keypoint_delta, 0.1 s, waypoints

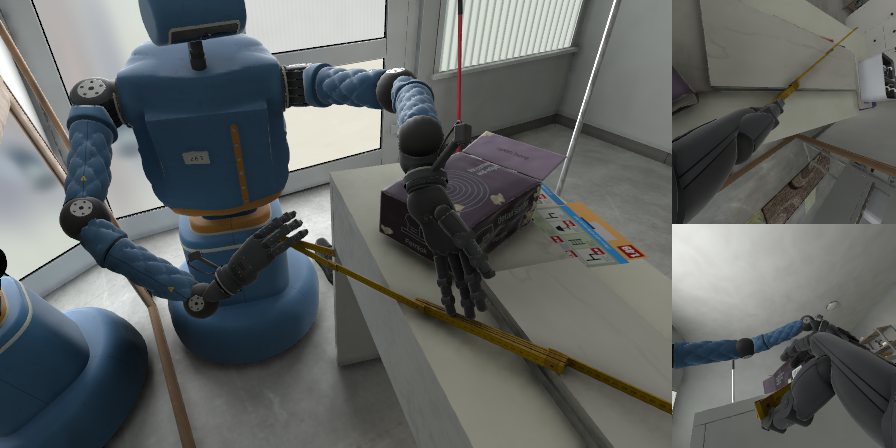R -119 524 742, 67 0 74, 45 -79 -41, 79, tips 16 -2 123, 28 94 125, 6 94 125, -17 94 121. L 119 387 438, -43 23 -87, -63 -76 11, 27, tips 58 -103 74, 33 -140 100, 6 -152 101, -22 -143 100. Camera 1264, -1 57 82, 100 2 0

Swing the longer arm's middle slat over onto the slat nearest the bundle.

R502505497497485504505508494t501501500i500500500m500500500r500500500 L501501500501503500494497501t500500500i501498497m500500500r500497495
